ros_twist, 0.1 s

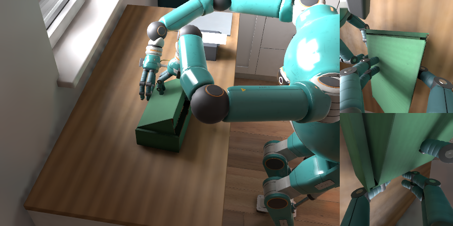R 620 50 57, 4 70 -71, 6 71 70, 22, tips 0 -20 145, 12 19 146, -12 19 147. L 514 73 108, 19 -1 -98, -98 7 -19, 70, tips 0 43 146, 12 -45 146, -12 -45 146. Base. Camera 363 1001 951, 13 -70 -71, -99 -17 -1

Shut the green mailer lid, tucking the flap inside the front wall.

right_twist: {linear: {x: 0.000, y: 0.000, z: 0.000}, angular: {x: 0.00, y: 0.00, z: 0.00}}
right_gripper: {position: 0.023}
right_thumb: {thumb_x: 0.000, thumb_y: 0.000, thumb_z: 0.000}
right_index: {index_x: 0.000, index_y: 0.003, index_z: 0.011}
right_middle: {middle_x: 0.000, middle_y: 0.000, middle_z: 0.000}
left_twist: {linear: {x: -0.026, y: 0.004, z: -0.014}, angular: {x: 0.03, y: -0.21, z: 0.01}}
left_gripper: {position: 0.058}
left_thumb: {thumb_x: 0.000, thumb_y: 0.017, thumb_z: 0.001}
left_index: {index_x: 0.000, index_y: 0.000, index_z: 0.000}
left_middle: {middle_x: 0.000, middle_y: 0.000, middle_z: 0.000}
cmd_vel: {linear: {x: 0.000, y: 0.000}, angular: {z: 0.00}}
